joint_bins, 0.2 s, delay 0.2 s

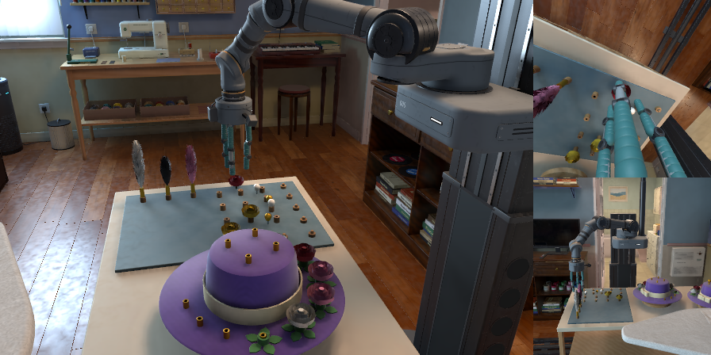R joints -13 68 74 63 -13 50 -45, 481 -353 842, 0 0 -100, -40 -91 0, 50. Torso joints 859. Camera 652 831 1336, -20 -89 -41, -98 22 0

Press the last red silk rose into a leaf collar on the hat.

130 125 138 124 130 121 131 100 128
